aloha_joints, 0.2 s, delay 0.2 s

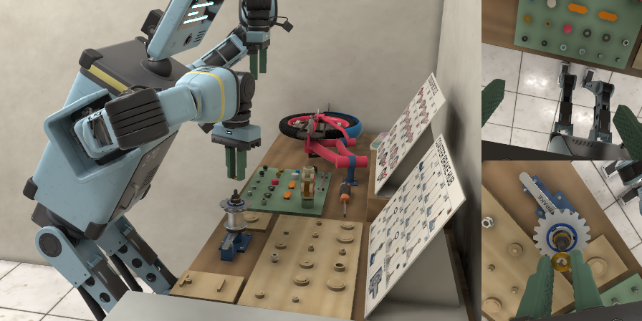R joints 148 49 -99 126 -68 90 9, 393 -194 182, 0 0 -100, -91 41 0, 18. L joints 158 47 -80 113 -49 112 -104, 354 213 354, 0 0 -100, 0 -100 0, 110. Torso joints 363. Base. Camera 715 -1389 627, -24 92 -32, 97 25 -1
[2.750, 0.826, -1.391, 1.967, -0.861, 1.958, -1.810, 1.00, 2.579, 0.860, -1.724, 2.195, -1.192, 1.563, 0.163, 0.17, 0.363, 0.000, 0.000, 0.000]

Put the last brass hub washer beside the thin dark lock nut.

[2.750, 0.826, -1.391, 1.967, -0.861, 1.958, -1.810, 1.00, 2.521, 0.870, -1.752, 2.232, -1.266, 1.519, 0.184, 0.00, 0.363, 0.000, 0.000, 0.000]
